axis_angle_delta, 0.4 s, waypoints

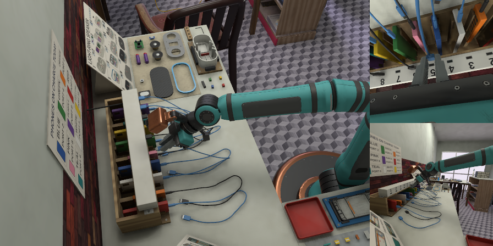R 739 -296 989, 70 -13 -70, 18 98 0, 15. Camera 889 310 1964, -21 -55 -81, -92 39 -3

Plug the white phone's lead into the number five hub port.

position: 1.8 -1.2 0.4; rotation: -0.21 -0.97 -0.13 0.5; gripper: 0.0
